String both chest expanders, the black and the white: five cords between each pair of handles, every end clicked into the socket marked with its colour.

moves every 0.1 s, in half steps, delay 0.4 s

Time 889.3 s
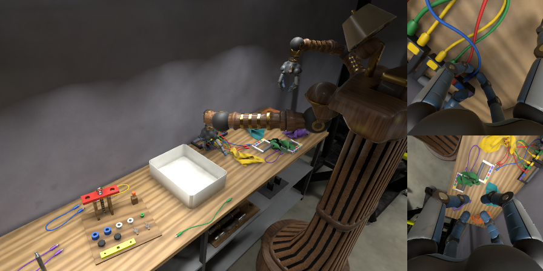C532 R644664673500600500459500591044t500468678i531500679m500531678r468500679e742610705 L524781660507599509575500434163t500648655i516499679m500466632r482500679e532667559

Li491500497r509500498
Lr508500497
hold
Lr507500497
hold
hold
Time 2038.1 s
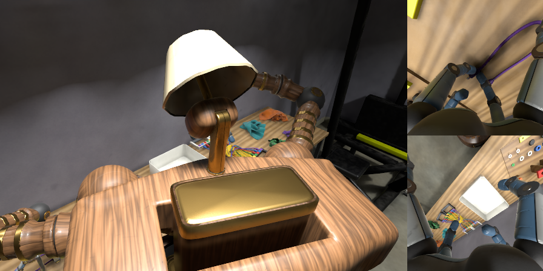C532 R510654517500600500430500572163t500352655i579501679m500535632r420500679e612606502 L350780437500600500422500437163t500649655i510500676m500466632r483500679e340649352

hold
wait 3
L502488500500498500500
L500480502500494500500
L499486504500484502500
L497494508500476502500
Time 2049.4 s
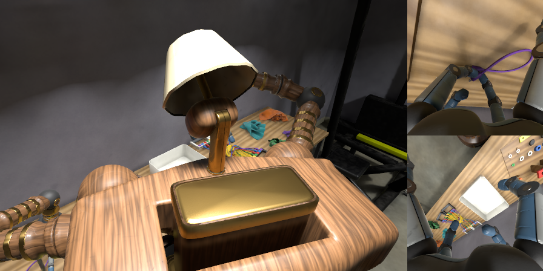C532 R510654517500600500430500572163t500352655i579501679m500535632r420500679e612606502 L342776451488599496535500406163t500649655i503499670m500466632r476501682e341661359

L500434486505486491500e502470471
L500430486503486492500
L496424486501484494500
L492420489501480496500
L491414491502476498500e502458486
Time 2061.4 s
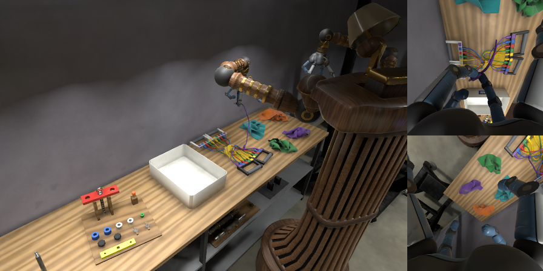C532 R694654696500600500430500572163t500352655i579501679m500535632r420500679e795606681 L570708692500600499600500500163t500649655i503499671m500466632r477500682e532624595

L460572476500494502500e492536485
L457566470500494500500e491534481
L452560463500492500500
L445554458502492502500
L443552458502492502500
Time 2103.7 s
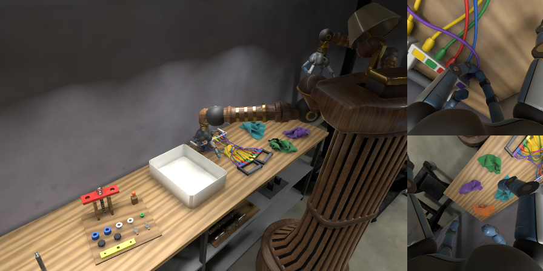C532 R693654695500600500430500572163t500352655i579501679m500535632r420500679e795606681 L515782655504600504570500429163t500649655i511503679m500466632r489503679e524661561

Li483498490r517498490
Li483499490
hold
Li484496490
Li484496490r517495490
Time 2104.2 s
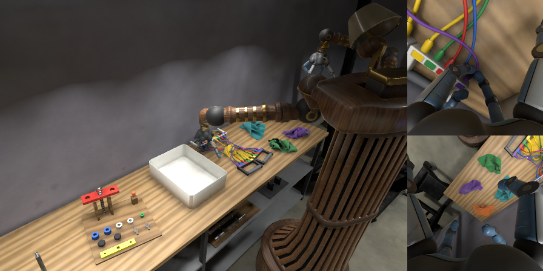C532 R694654695500600500430500572163t500352655i579501679m500535632r420500679e795606681 L515782655505600504570500429163t500649655i511499679m500466632r489500679e524661561

hold
hold
Li484497490
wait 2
L495500505r516494490
L491500509
L490500512
L490500516i485494491
L488500514r516490490
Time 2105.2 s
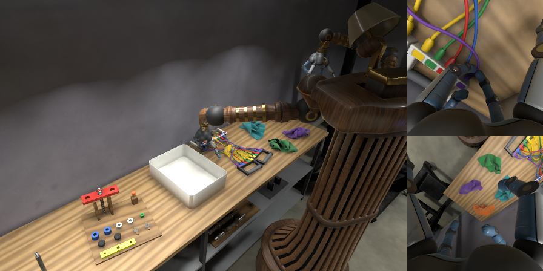C532 R693654695500600500430500572163t500352655i579501679m500535632r420500679e795606681 L515782655504600504570500429163t500649655i511502678m500466632r489502679e524661561

L486502512i483494490r517492490
hold
L489500510i483492490
hold
hold
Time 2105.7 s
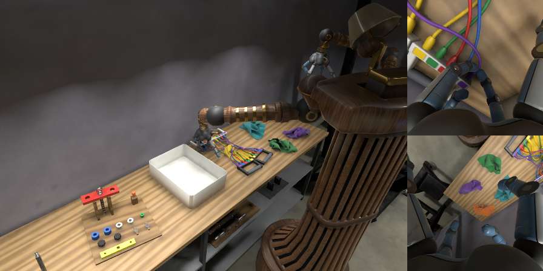C532 R694654695500600500430500572163t500352655i579501679m500535632r420500679e795606681 L514782657505600504570499429163t500649655i512508678m500466632r489508678e524662563

hold
L489500508
L485500508
L486500512
L488500514
L490500512
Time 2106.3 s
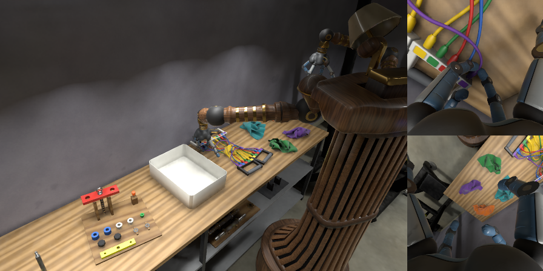C532 R694654695500600500430500572163t500352655i579501679m500535632r420500679e795606681 L513782657505600503570499429163t500649655i512511678m500466632r489511678e524662564

L487502510
hold
hold
L489500510r516486491
hold
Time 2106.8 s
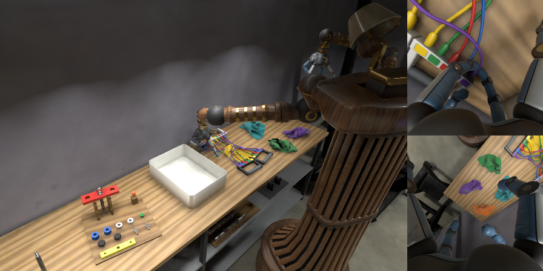C532 R694654695500600500430500572163t500352655i579501679m500535632r420500679e795606681 L512782658505600503570499428163t500649655i512512678m500466632r490512678e524663565

hold
L487500508
L485500508
L485500510
L488500514
L488502512
L485502510
hold
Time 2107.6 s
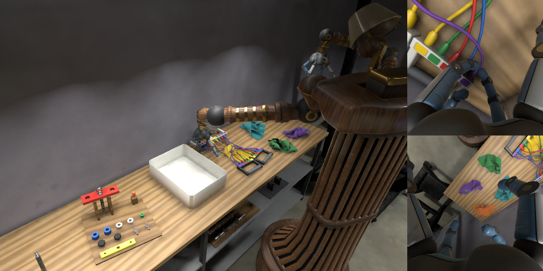C532 R694654695500600500430500572163t500352655i579501679m500535632r420500679e795606681 L512782659505600503570499428163t500649655i512514678m500466632r490512678e525663565

L487500510
hold
hold
L498500502
L507498495e497492494
L513496490e497490490
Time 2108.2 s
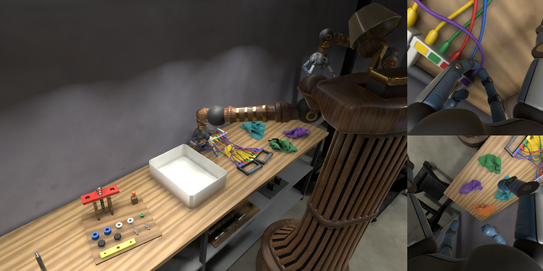C532 R694654695500600500430500572163t500352655i579501679m500535632r420500679e795606681 L511782659505600503570499429163t500649655i513515678m500466632r490512678e525664566

L516496487e498496488
L511496490e499498494
Li481498489r517499490
L504496499500502500500i481500488
Lr517501489
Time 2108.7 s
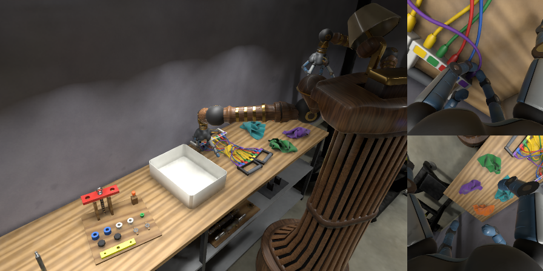C532 R693654696500600500430500572163t500352655i579501679m500535632r420500679e795606681 L514782657504600504570500429163t500649655i512506679m500466632r490503678e524662563

hold
Li481500488
hold
hold
L501496496
hold
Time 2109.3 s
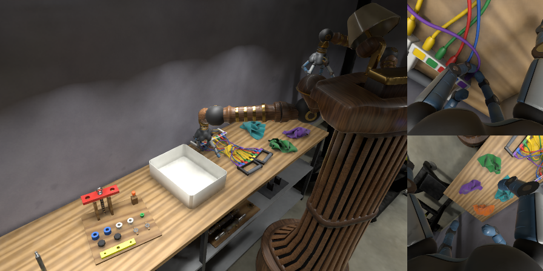C532 R693654696500600500430500572163t500352655i579501679m500535632r420500679e795606681 L514782657505600504569500428163t500649655i512503679m500466632r490500678e524661562

L502498498
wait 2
Li505500500r492500501
Li508500501
Li508500501r492500501
Li507500501r492500500
Li504499502r498500499
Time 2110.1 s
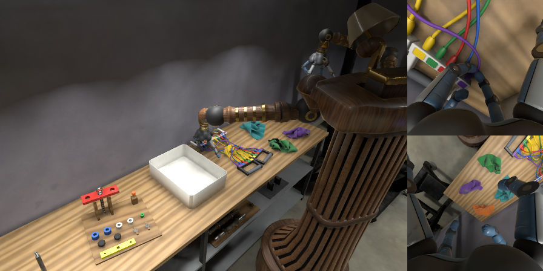C532 R693654696500600500430500572163t500352655i579501679m500535632r420500679e795606681 L514782656505600504570500428163t500649655i512503679m500466632r490500678e524661562

Li500499502
Li492499499r502500500
Li492498499
Li492499498
Li494500498
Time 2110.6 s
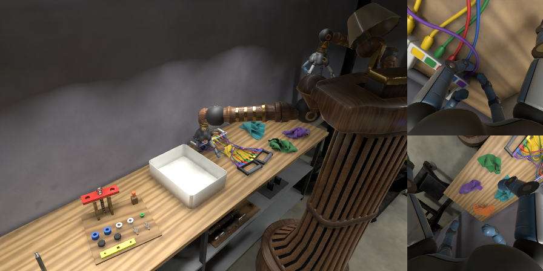C532 R693654695500600500430500572163t500352655i579501679m500535632r420500679e795606681 L514781656504600504569500428163t500649655i519504679m500466632r480500678e524661562

Li497501498
Li500501498
Li506501500
hold
L506496497i504499502
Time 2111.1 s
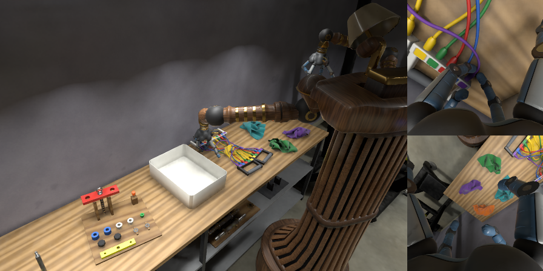C532 R693654696500600500430500572163t500352655i579501679m500535632r420500679e795606681 L514782656505600504569500428163t500649655i511502678m500466632r482500678e524661562

L507496495i502497502
L509496493
L509496493i499499500
L505498495i499500500
Lr501500501
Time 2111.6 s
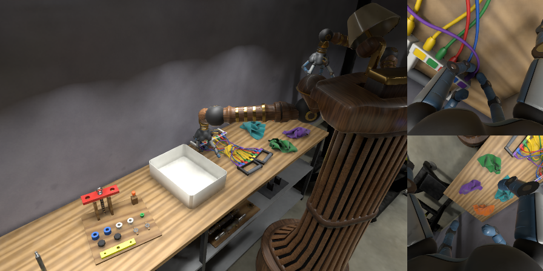C532 R693654696500600500430500572163t500352655i579501679m500535632r420500679e795606681 L515781656504600504570500428163t500649655i515503678m500466632r482500678e524661561

Li500499500
hold
hold
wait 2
L502486498
L504470497
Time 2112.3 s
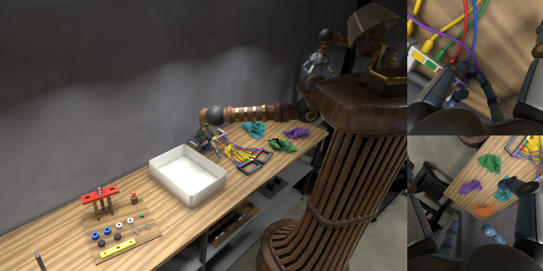C532 R693654696500600500430500572163t500352655i579501679m500535632r420500679e795606681 L516781655504600504569500428163t500649655i515500679m500466632r483500679e524661560

L510452497
L520438497e495464493
L530434500500508500500e495456497
L539440502500518500500e497462505
L542462508500528500500e498474516
L542482514500534500500e501494522
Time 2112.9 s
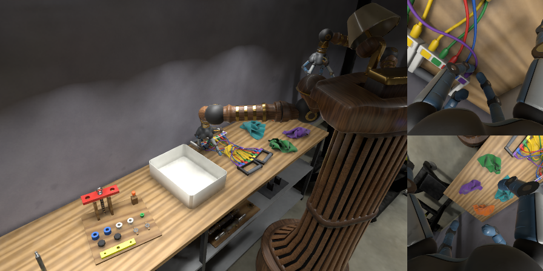C532 R693654696500600500430500572163t500352655i579501679m500535632r420500679e795606681 L517774655504600504570500428163t500649655i515500679m500466632r483500679e523658558

L541490516498536500500e502500530
L539494516498538502500e503496534
L541496516500538502500
L541492514500536502500
L541494514500536500500
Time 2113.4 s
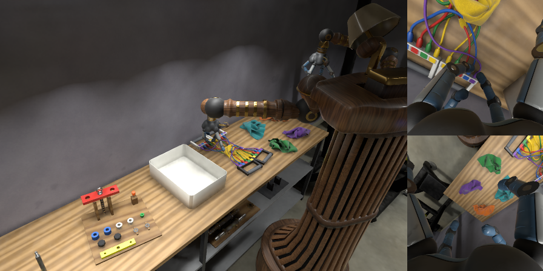C532 R693654696500600500430500572163t500352655i579501679m500535632r420500679e795606681 L527763657505600504551501414163t500649655i515500679m500466632r483500679e522648559

L541494516500536500500
L541496516500536502500e505494536
L541494516500536502500
L541494514500536502500
L541496514500536502500
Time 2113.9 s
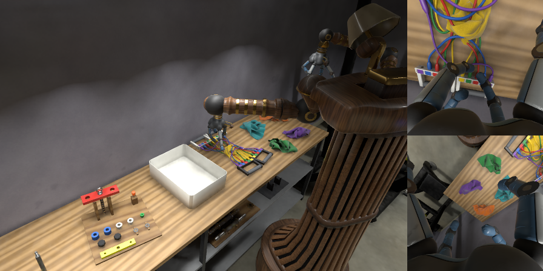C532 R693654695500600500430500572163t500352655i579501679m500535632r420500679e795606681 L537762662504600502517501401163t500649655i515500679m500466632r483500679e523647565

L541494514500536502500
L541494514500536500500
L541494514500536500500e510498539
L541496516500536502500e510496539
L541496516500536502500e510496537
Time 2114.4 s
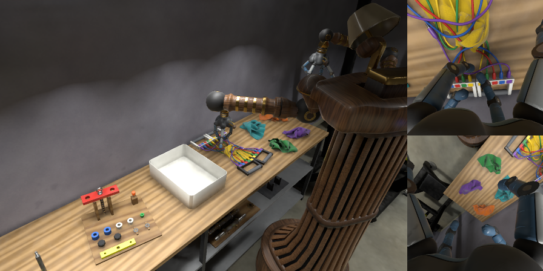C532 R693654696500600500430500572163t500352655i579501679m500535632r420500679e795606681 L548761666503600501482502402163t500649655i515500679m500466632r483500679e524646573

L541496514500536502500
L539492516500536502500
L539494515500536502500
L541494514500538502500
L539494515500536502500e514496538
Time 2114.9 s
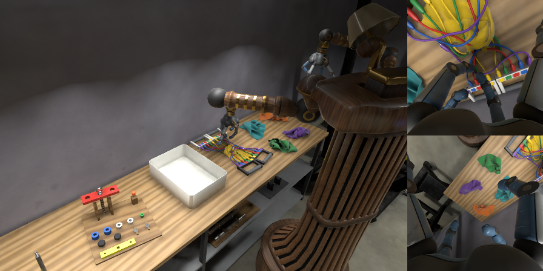C532 R693654696500600500430500572163t500352655i579501679m500535632r420500679e795606681 L560761671502600500445501416163t500649655i515500679m500466632r483500679e526645582

L534494513500530500500
L525496508500522500500
L515498504
L504498499502502500500
hold
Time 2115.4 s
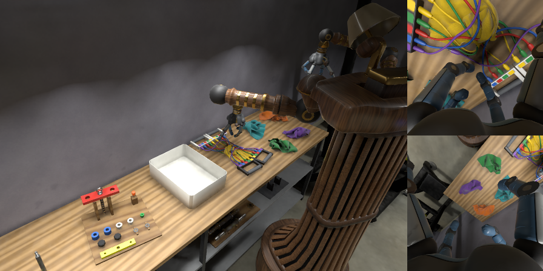C532 R693654696500600500430500572163t500352655i579501679m500535632r420500679e795606681 L569760675500600500422500438163t500649655i515500679m500466632r483500679e528644589

L502498498500500500500
hold
hold
hold
hold
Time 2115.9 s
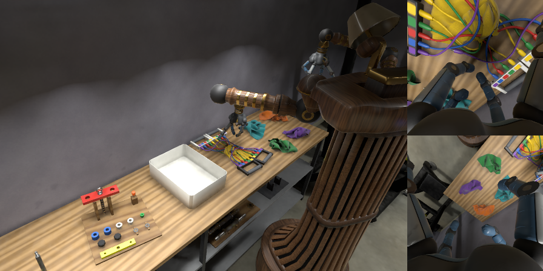C532 R693654695500600500430500572163t500352655i579501679m500535632r420500679e795606681 L571759676500600500417501444163t500649655i515500679m500466632r483500679e529644591

Li505500500r497500500
hold
hold
hold
hold
hold
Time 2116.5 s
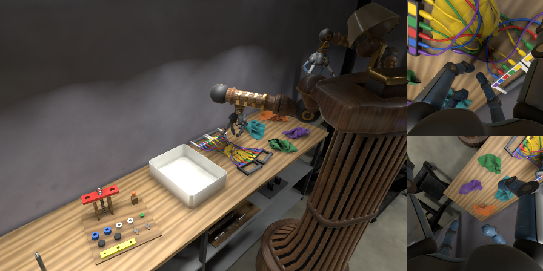C532 R693654696500600500430500572163t500352655i579501679m500535632r420500679e795606681 L572759676500600500417500444163t500649655i517500679m500466632r482500679e529644592

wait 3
L500502498500508502500
L500506498500518502500
L502508500500528502500
L502510500500532502500e506502515
L502512500500534502500e506500515
L500512500501536504500
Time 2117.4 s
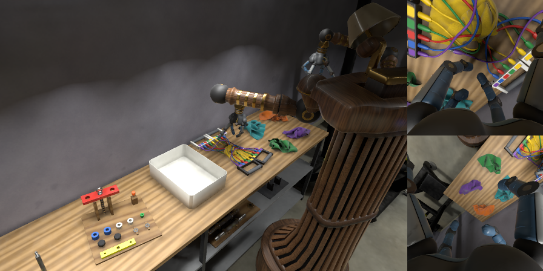C532 R693654696500600500430500572163t500352655i579501679m500535632r420500679e795606681 L571760676500600500415500447163t500649655i520500679m500466632r480500679e529644592

L500512500501536504500
L502512500501534504500
L502512500500534502500
L500512500500534502500
L500512498501534504500e506500513
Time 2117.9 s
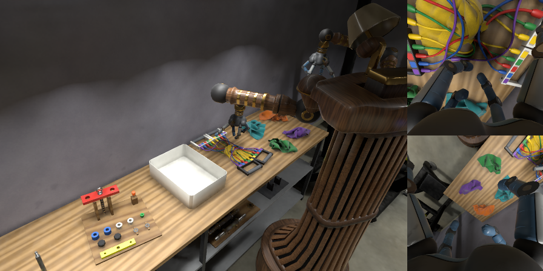C532 R694654696500600500430500572163t500352655i579501679m500535632r420500679e795606681 L571764677497600501403498477163t500649655i520500679m500466632r480500679e530644594

L500512498501536504500e506500513
L500510500501536504500e506500513
L502512500500534502500
L500512500500534502500
L500514498501534504500
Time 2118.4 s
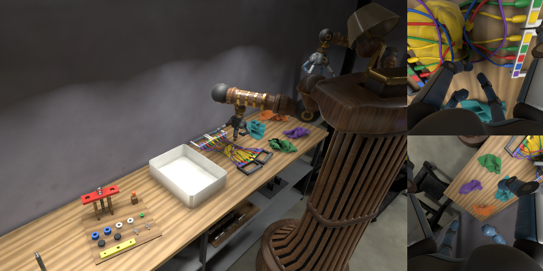C532 R693654696500600500430500572163t500352655i579501679m500535632r420500679e795606681 L571768677495600502401495511163t500649655i520500679m500466632r480500679e531645596

L500516500501532504500
L500520500500530502500
L500522498500518502500e506510511
L502524498500506502500
L504524499
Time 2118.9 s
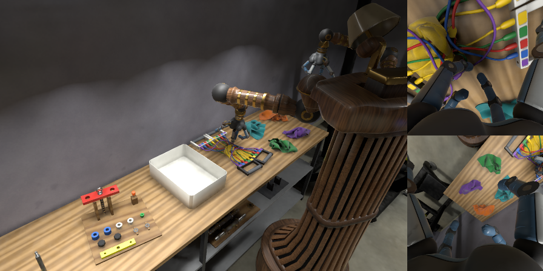C532 R693654696500600500430500572163t500352655i579501679m500535632r420500679e795606681 L570772678494600504412492547163t500649655i520500679m500466632r480500679e532646598

L502522498500500500500
L500518498
L500514498
L502508498
hold
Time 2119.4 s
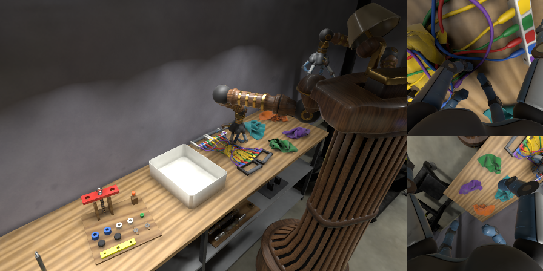C532 R694654696500600500430500572163t500352655i579501679m500535632r420500679e795606681 L570779678493600504416492554163t500649655i520500679m500466632r480500679e533648599

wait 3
Lr499499500
Lr498499500
hold
hold
Lr499500501
Li501500501r500500501
L502500500r501500502
Lr501501501
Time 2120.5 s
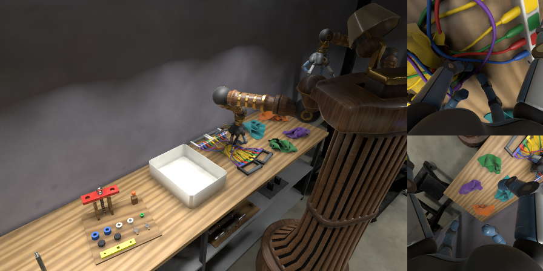C532 R694654696500600500430500572163t500352655i579501679m500535632r420500679e795606681 L570782678493600504416492554163t500649655i520500679m500466632r480500679e533651600

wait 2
Li492500499r508501499
hold
Li494500500r506501499
Li500500501r500500501
Li505500503r496500503
Li498500500r504501499
Lr505501499
hold
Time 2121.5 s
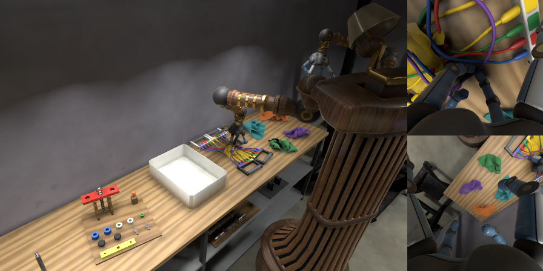C532 R694654696500600500430500572163t500352655i579501679m500535632r420500679e795606681 L570782678493600504416492554163t500649655i513500679m500466632r488501679e533651600

hold
Li498499499r504501499
L500502500500496500500r504501499
L501502504500488500500
L503500508500478500500
L504500512502472500500
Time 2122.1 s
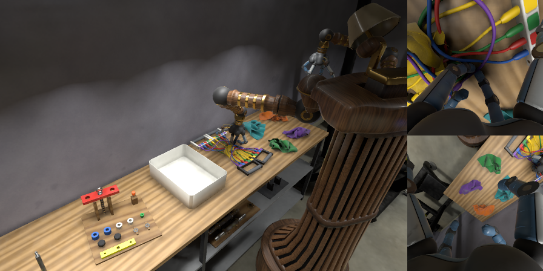C532 R694654696500600500430500572163t500352655i579501679m500535632r420500679e795606681 L570781678493600504416492554163t500649655i513500680m500466632r490501680e533651600

L504500512502470500500r504501499e508510513
L504500512500470500500
L502498512500470502500
L502500512502470502500r503501498
L504500512502470500500i495499498
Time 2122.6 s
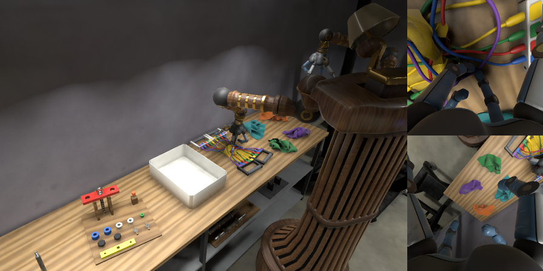C532 R693654696500600500430500572163t500352655i579501679m500535632r420500679e795606681 L570781680493600503408492538163t500649655i514500680m500466632r491501680e534653601

L503500510500470500500
L501500510500470500500e511510517
L502498512500470500500
L502498512500470500500
L502500512502470500500
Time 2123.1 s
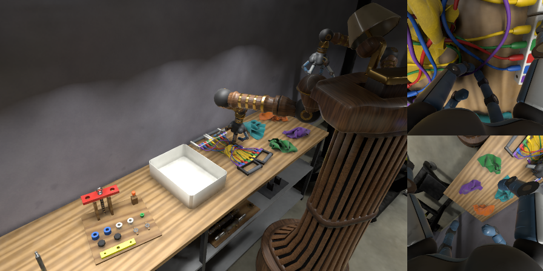C532 R694654696500600500430500572163t500352655i579501679m500535632r420500679e795606681 L571781683492600501401492510163t500649655i515501680m500466632r491501680e536655603

L501500510502470500500
L501500508500470502500
L501500508500470502500e510508515
L501500508500470500500e510508515
L499500506500472500500e507510509
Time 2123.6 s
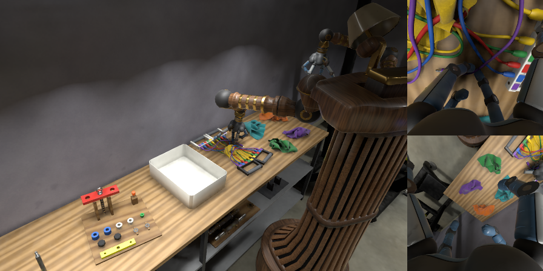C532 R694654696500600500430500572163t500352655i579501679m500535632r420500679e795606681 L571781686492600499402492481163t500649655i514501680m500466632r491501680e537658606

L499500506502472500500
L499500504502470500500
L499500504500470500500
L501502506500470500500
L501502506500470500500e510508513
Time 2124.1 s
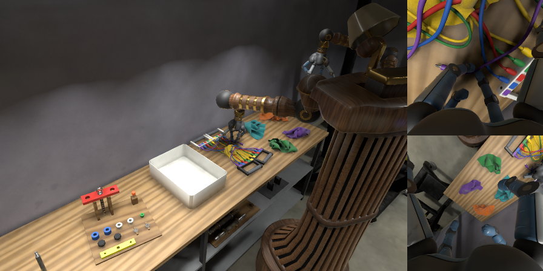C532 R694654696500600500430500572163t500352655i579501679m500535632r420500679e795606681 L571781689493600496413492451163t500649655i514501680m500466632r491501680e539660608

L499502506500472502500
L499502506502476502500
L500502502502484500500
L500502500
hold
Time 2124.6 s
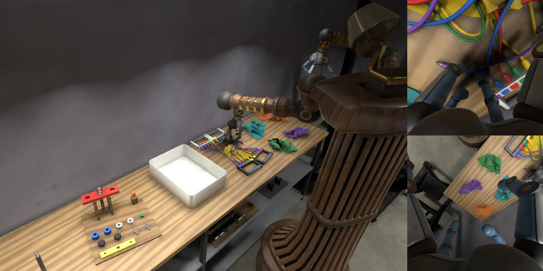C532 R694654696500600500430500572163t500352655i579501679m500535632r420500679e795606681 L571781690495600494429492430163t500649655i514502680m500466632r491502680e540662608

hold
hold
hold
hold
hold
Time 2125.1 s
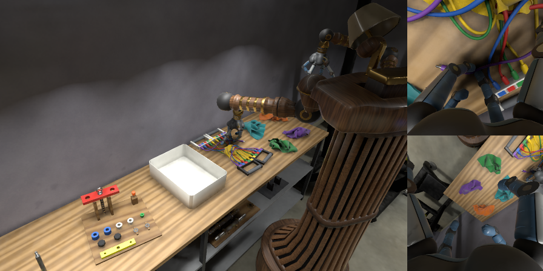C532 R694654695500600500430500572163t500352655i579501679m500535632r420500679e795606681 L570781691495600494436492423163t500649655i514502680m500466632r491502680e540663609

hold
hold
hold
hold
hold
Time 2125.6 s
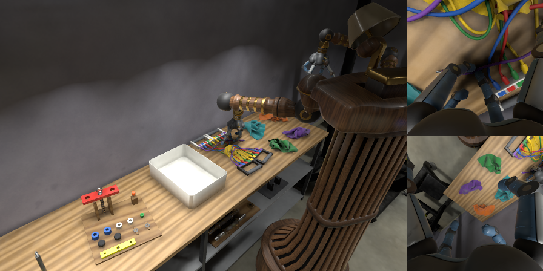C532 R694654696500600500430500572163t500352655i579501679m500535632r420500679e795606681 L570781691495600494436492423163t500649655i514502680m500466632r491502680e540663609

hold
Li504500500r492498501
Li507500500
Li508500501r492498501
Li509500502r492497501
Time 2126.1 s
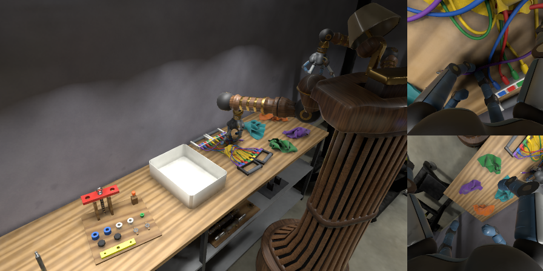C532 R694654696500600500430500572163t500352655i579501679m500535632r420500679e795606681 L570781691495600494436492423163t500649655i514502680m500466632r491502680e540663609

Li507500503r492496501
Li502499503r492496501
Li494499500r492498500
Li492499499r493501500
Li492499499r500503499
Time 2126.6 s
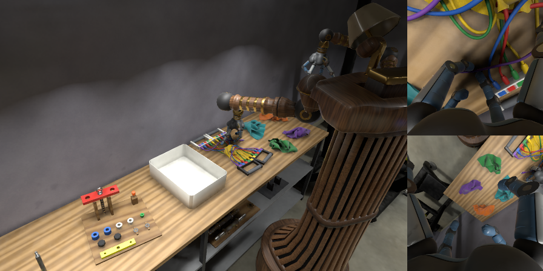C532 R694654696500600500430500572163t500352655i579501679m500535632r420500679e795606681 L570782691495600494436492423163t500649655i519502679m500466632r484500679e540663609

Li494499499r503503499
Li500500501r506503499
Li506500502r504501500
Li509500502r502500500
L500498498i508501501r500499500
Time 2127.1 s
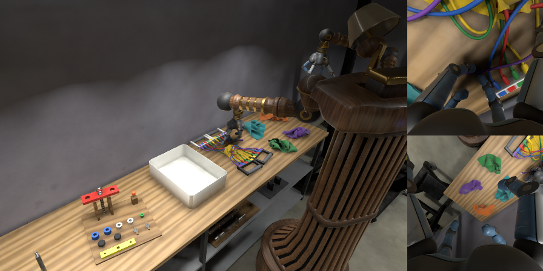C532 R694654696500600500430500572163t500352655i579501679m500535632r420500679e795606681 L571782691495600494436492423163t500649655i512502679m500466632r477499679e540663609

L502488498i508501501
L502478498500502500500i510501502r499500500
L508468499500512500500i504499500
L518464499500522500500i500498499
L527474502502532498500e504482512
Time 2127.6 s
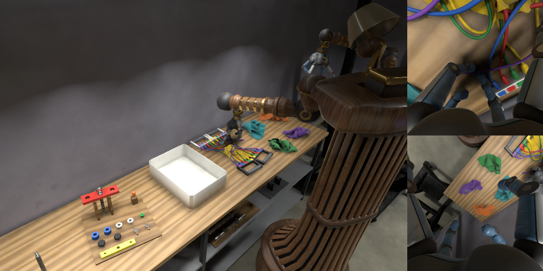C532 R694654696500600500430500572163t500352655i579501679m500535632r420500679e795606681 L570781691495600494436492424163t500649655i516502680m500466632r481500679e540663609

L531486502501538496500
L533490501501540496500
L531490504502540498500
L531490504500542498500
L533490501500542498500e511492519
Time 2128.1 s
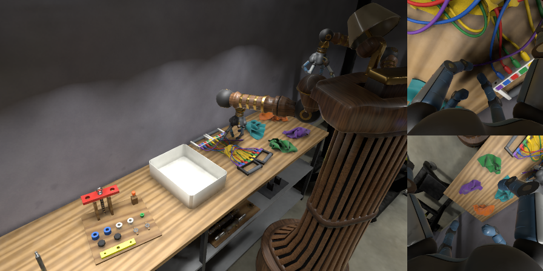C532 R694654696500600500430500572163t500352655i579501679m500535632r420500679e795606681 L575774692495600496422494438163t500649655i520500679m500466632r480500679e539658609

L533490501501540496500e508492515
L533488501501540496500
L533488501501540496500
L531490502502538498500
L524492500502532498500
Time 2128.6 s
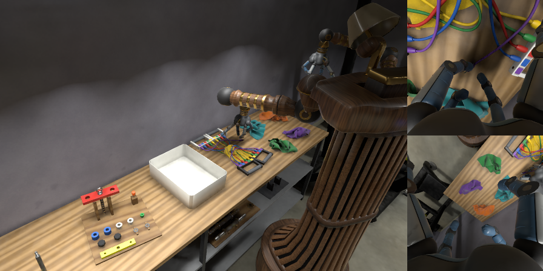C532 R694654696500600500430500572163t500352655i579501679m500535632r420500679e795606681 L583772693497600498404496473163t500649655i520500679m500466632r480500679e540656611

L516494502502522498500
L508496501500510498500
hold
hold
hold
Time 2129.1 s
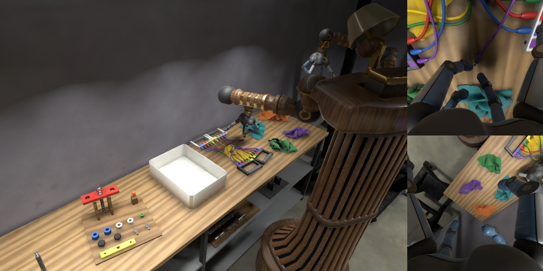C532 R694654696500600500430500572163t500352655i579501679m500535632r420500679e795606681 L591770694499600500400499509163t500649655i520500679m500466632r480500679e541655613

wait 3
L495504497500494500500e505502507
L491512495500484500500
L485520496502474500500
L481526495502468500500
L479530493500464500500
